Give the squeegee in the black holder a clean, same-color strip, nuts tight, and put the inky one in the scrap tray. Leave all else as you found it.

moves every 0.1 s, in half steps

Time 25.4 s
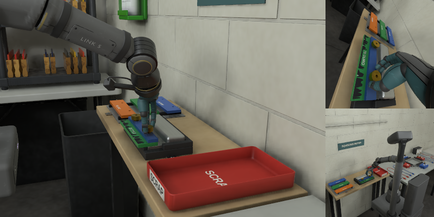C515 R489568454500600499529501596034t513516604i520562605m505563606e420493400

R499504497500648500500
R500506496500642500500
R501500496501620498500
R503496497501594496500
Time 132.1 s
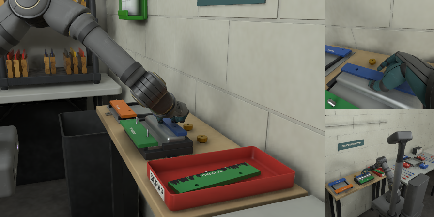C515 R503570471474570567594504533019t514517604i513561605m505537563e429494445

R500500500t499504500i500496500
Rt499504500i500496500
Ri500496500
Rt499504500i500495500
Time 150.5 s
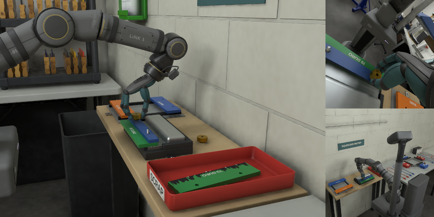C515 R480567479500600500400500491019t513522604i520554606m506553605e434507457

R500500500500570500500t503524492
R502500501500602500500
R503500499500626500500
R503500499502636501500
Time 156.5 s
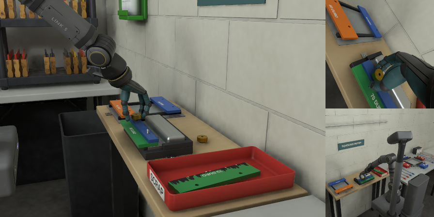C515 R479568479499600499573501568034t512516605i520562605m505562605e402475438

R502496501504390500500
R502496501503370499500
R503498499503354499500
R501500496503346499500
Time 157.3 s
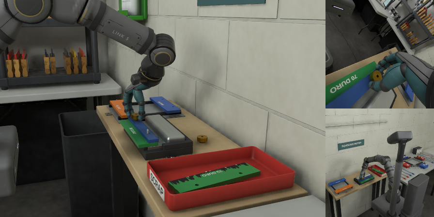C515 R479568479500600501429500570034t512516605i520562605m505562605e430492437

R501500496499344502500
R501498498500346500500
R501498498499380502500
R500496500497426501500
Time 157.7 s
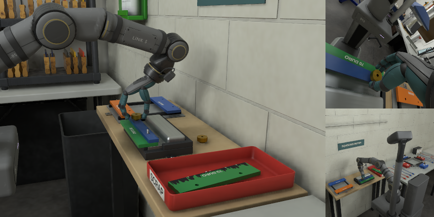C515 R480568479500600501400500499034t512516605i520562605m505562605e438506446

hold
hold
R500500500500498500500
hold
Rt501505500i500496500m500496500
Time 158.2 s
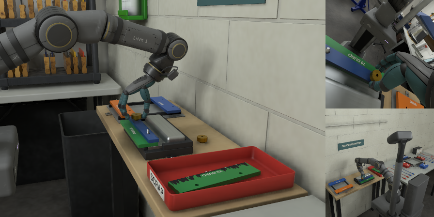C515 R480568479499600500400499490034t512516605i520562605m505562605e438508449

R503498499500502500500t501510500i500491500m500490500
R504498500500504500500t500510500i500490500
R504498500500506500500t501506499i500498500m500498499
R503500499500512500500t501512496i499497498m500497497
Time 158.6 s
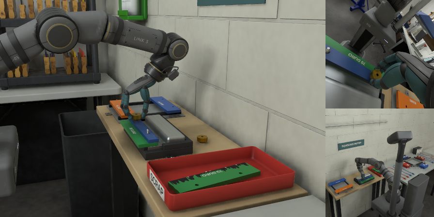C515 R480568479499600500400499492022t512521605i520556606m505555606e438508449

R501500498501520498500t502520493i498493497m500493496
R501498498500534500500
R499498497500552500500t503520493i499489497m499490496
R498498499500574500500t503519494m499490497
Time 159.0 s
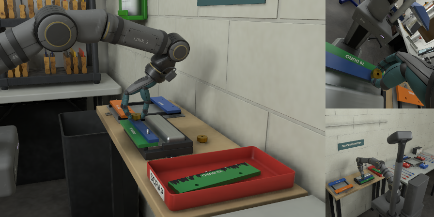C515 R480568479500600500400500509019t512524604i520556605m505556604e438506446

R498498499500600500500e474442457
R498498499500622500500
R500498500502636501500
R500498500502642501500
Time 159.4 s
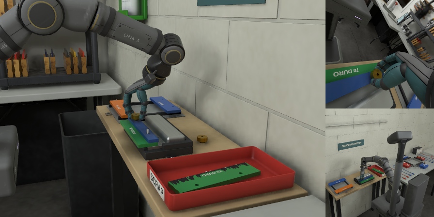C515 R480568479500600500424500565019t512523604i520555605m505554605e433496439

R500498500502642501500
R501498498500642500500
R501498498500642500500
R501498498500642500500t504521493m500492497
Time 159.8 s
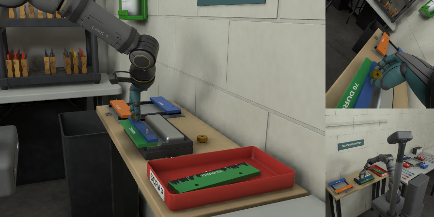C515 R480568479500600500494500600019t512523604i521555605m505554605e420483434

R500498500500642500500
R498498499500634500500
R498498499500614500500
R500500500501592498500
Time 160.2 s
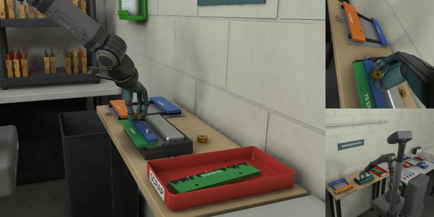C515 R480568479499600500564500577019t512523604i521555605m505554605e406475436

R500500500499574497500
R502500501498568499500
R501500503500564500500
R501500503500566500500
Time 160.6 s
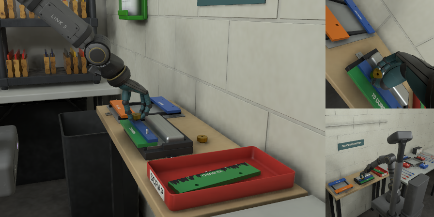C515 R480568479499600499590501544019t513524604i521556605m505554605e400474442

R501500503501566498500e464508568
R504498501501566498500
R504500501498582499500
R504498500498604499500e459544617
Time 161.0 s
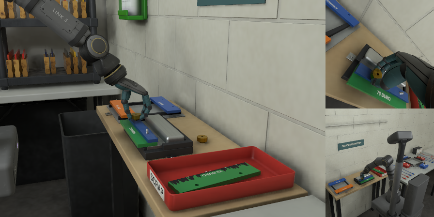C515 R480568479499600501600501508019t512524604i521555605m505554605e394476453

R506498500496626499500
R506496500497638497500
R504498500497642497500
R504498501497642497500
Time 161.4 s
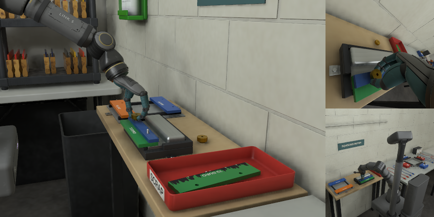C515 R480568479500600501580501440019t512523604i520555605m505554605e390487473

R504500501498644499500
R502502501499644502500
R503502499499644502500
R503502499499642502500
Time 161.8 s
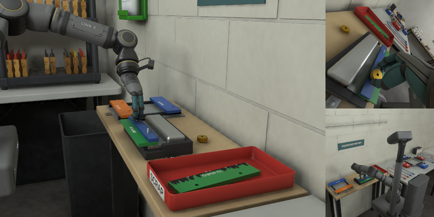C515 R480567479501600500512500401019t511523604i520555605m505554605e401502483

R501502498499642502500
R501502498501642503500t507521493
R501502498500614504500
R501500496500572504500
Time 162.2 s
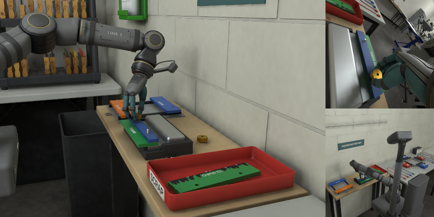C515 R480568479502600499439500420019t511524604i521555605m505555605e419513479

R501500496
hold
Rt505520493i498489496
hold
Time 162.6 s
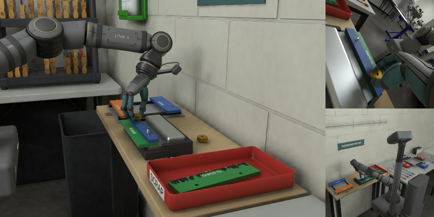C515 R480568479501600499429500430019t512524604i521556605m505555605e422514477

Rt504514496i498492498m500494498
R501498496501494503500t501504499i500498499m500498499
R501498496501484503500t500499500i500501500m500501500
R501500498501462503500t500499500i500501500m500501500
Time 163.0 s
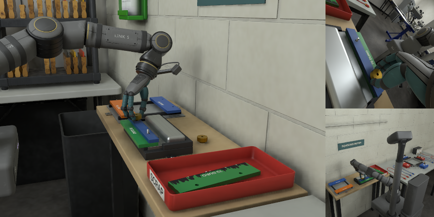C515 R480568479500600499430500428021t512522605i521557605m505556605e422514478

R501500498502436501500t500498500i500502500m500502500
R503500499502400501500t500498500i500502500m500502500
R503500499500372500500t500494500i500506500m500506500
R500500500499354502500i500505500m500506499
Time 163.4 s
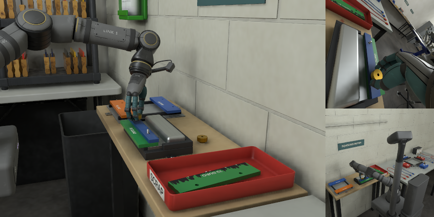C515 R481568479501600501470501405027t512520605i520560605m505559605e412508482

R498500499497344501500i500502500m501504500
R498500499497342501500t501499500m501501500
R498500499497340501500
R497502501498340499500m500499500
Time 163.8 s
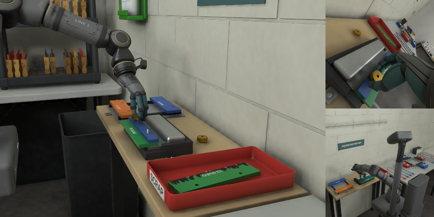C515 R481567479500600500554500416034t513516605i520562605m506563605e394493478

R495504502500344500500
R495504502500354500500
R497504503500366500500
R499500502501384498500
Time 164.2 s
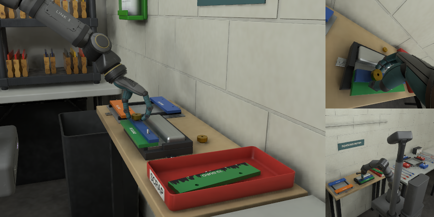C515 R480568479499600499599501484034t513516605i520562605m505562605e392479461

R502496501501408498500e537468398
R502492501501428496500
R503494499501440498500
R503494499501444498500
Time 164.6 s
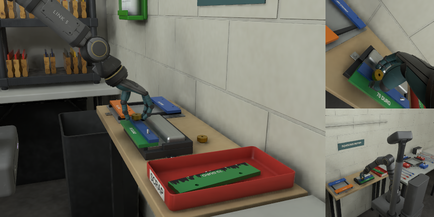C515 R480569479500600499595500530033t513516605i520562605m505562605e398475446

R503496497500446500500
R501496498500438500500
R501496498502426501500
R502496501503416499500
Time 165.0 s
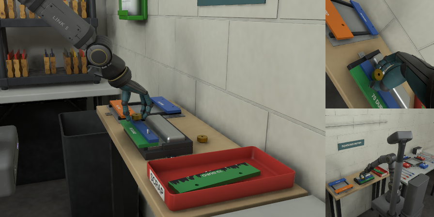C515 R480568479499600498580502560033t513516605i520562605m505562605e403475436

R504494501504404500500
R504496501504384500500e568532465
R502496501503364499500
R503498499503350499500
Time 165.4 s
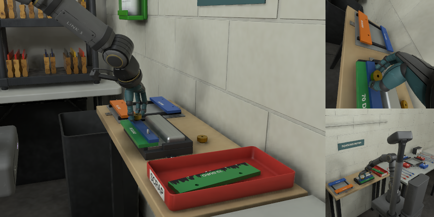C515 R480568479500600500531500595033t513516605i520562605m505562605e413479430

R501500496503344499500
R500502494500342500500
R500502494499342502500
R500502494497344501500
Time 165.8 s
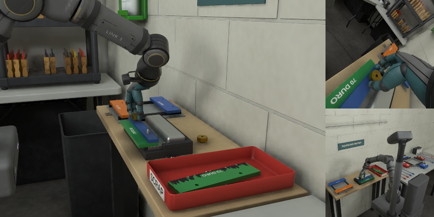C515 R480568479501600501446500584034t513516605i520562605m505562605e430492430

R500502494497344501500
R501500496497344501500
R501500498499358502500
R500498500499404502500
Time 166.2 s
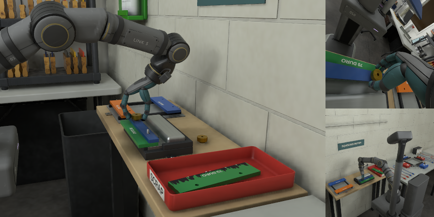C515 R481568479500600501401500513034t513516605i520562605m505562605e439507441

R497498501497450501500
R498498499
R500498500498494499500
hold
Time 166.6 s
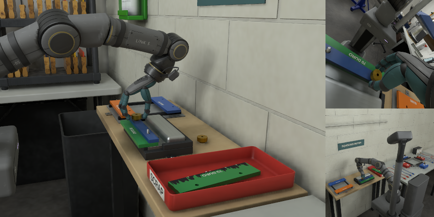C515 R480568479500600500400500491034t513516605i520562605m505562605e440510445

hold
Rt499501500m500499500
R501500498500504500500t499507500i500494500m500493500
R501500498500506500500t500512500i500489500m500488500
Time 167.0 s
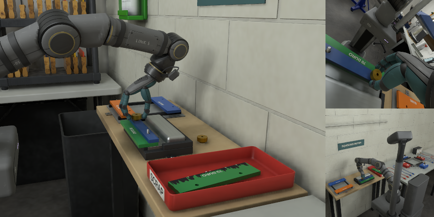C515 R480568479500600500400500492027t512519605i521559605m505559605e440510445

R501500498500510500500t500509500i500491500m500492500
R500498500500518500500t501506499i499498500m500498499
R501500498500530500500t501513496i498496498m499495497
R501500498500548500500t503521492i498492497m499491495
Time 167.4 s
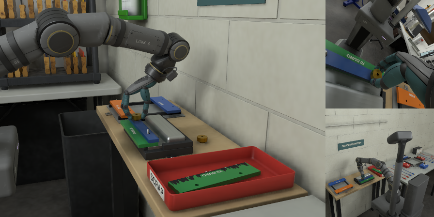C515 R481568479500600500400500503020t512523605i520556605m505556605e440509444

R498500499502568501500i498491497
R498498499502596501500t503522492i499489497m500489496
R498498499500618500500t503521493
R498498499500634500500
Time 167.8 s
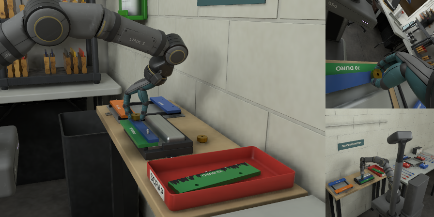C515 R480568479500600500416500554019t512524604i521556605m505555605e437502436

R500498500500640500500
R500498500502642501500
R500498500502642501500
R501498498500644500500
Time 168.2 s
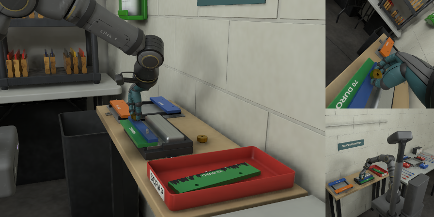C515 R480568479500600500479500598019t512523604i521555605m505554605e426488428

R501498498500644500500
R501498498500642500500
R501500498500638500500
R501500498500618500500
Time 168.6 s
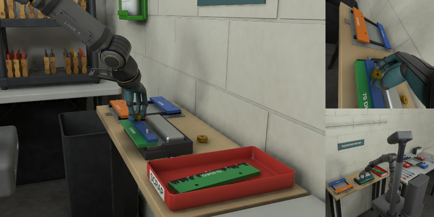C515 R480568479499600500556501583019t512523604i521555605m505554605e410478430

R500498500499596497500
R500500500499578497500
R502498501501568498500
R502500501503564499500
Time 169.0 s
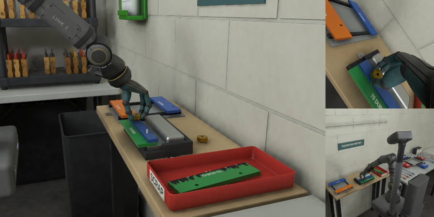C515 R480568479500600499586501550019t512524604i521555605m505554605e402474437

R502500501503564499500
R502498501500564500500e469502561
R504498501500564500500
R504500501498572499500t505522493m499491497
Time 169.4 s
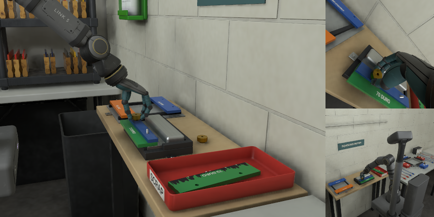C515 R480568479499600500598501522019t511524604i521555605m505555605e397475446

R504498500498594499500e474524586
R504498500499618497500
R506498500497634497500
R504498500497642497500
